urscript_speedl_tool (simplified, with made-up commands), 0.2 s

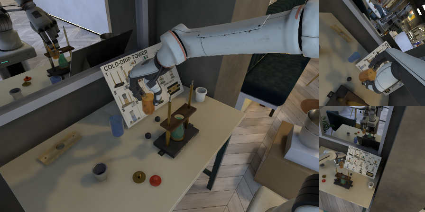R -35 468 614, 12 98 16, -81 0 59, 47, tips 21 33 176, 33 101 178, 9 102 177, -14 60 80, -31 60 72. Base. Camera 689, 1 64 77, 100 -2 0

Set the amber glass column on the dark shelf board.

speedl(in_tool([-0.180, -0.118, -0.055, -0.05, 0.00, -0.14]), a=5)
rq_move(195)
set_thumb([0.000, 0.000, 0.000])
set_index([0.000, 0.000, 0.000])
set_middle([0.000, 0.000, 0.000])
set_ring([0.000, 0.000, 0.000])
set_little([0.000, 0.000, 0.000])
set_base([0.000, 0.000, 0.00])
